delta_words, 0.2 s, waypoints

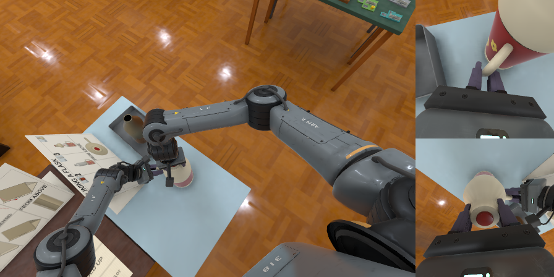R -128 753 181, -1 100 0, -96 -1 -28, 56. L -222 911 197, 58 77 26, 42 0 -91, 17. Base. Camera 987, 0 93 36, 100 0 0

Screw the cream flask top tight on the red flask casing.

R left 1 down 1 tipaway 0 open 15 L right 0 tipaway 0 close 17 B500500500
